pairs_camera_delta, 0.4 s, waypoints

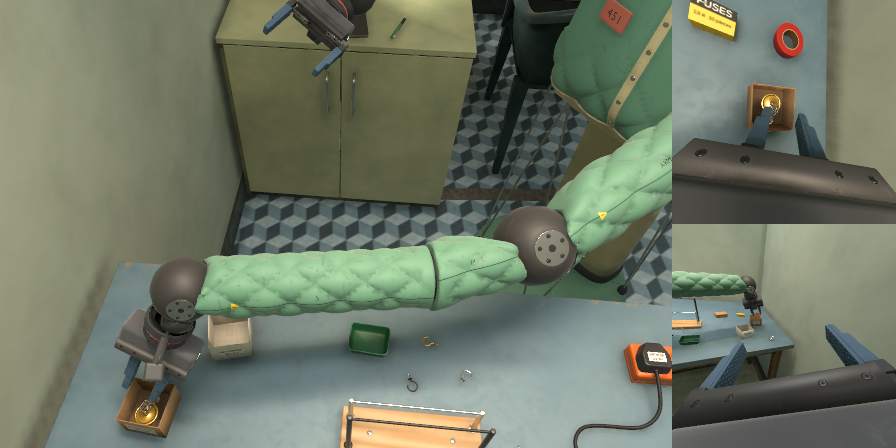R -79 -330 1037, -57 69 -44, -76 -65 -3, 110. L -296 247 844, -43 76 48, -88 -46 -7, 34. Camera 904, 0 -61 -79

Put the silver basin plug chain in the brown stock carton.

R: position x=+0 y=+0 z=+0 rotation rx=+0.0 ry=+0.0 rz=+0.1 | L: position x=+31 y=-46 z=-40 rotation rx=+0.2 ry=+0.2 rz=-0.1 grip=+18
